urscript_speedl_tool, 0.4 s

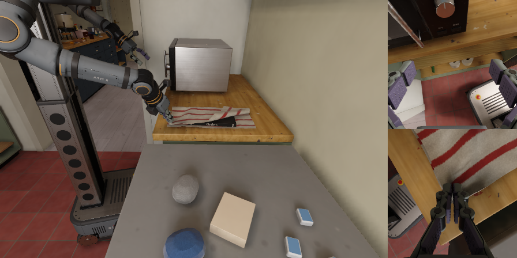R -93 379 703, 28 83 49, 86 1 -51, 2. L -277 247 1157, 73 68 -8, -17 7 -98, 106. Camera 1273, 1 52 85, 100 -3 0

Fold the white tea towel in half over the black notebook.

speedl(in_tool([-0.008, 0.000, 0.009, -0.05, 0.02, 0.05]), a=5) # right
rq_move(198) # right
speedl(in_tool([0.000, 0.000, 0.000, 0.00, 0.00, 0.00]), a=5) # left
rq_move(0) # left
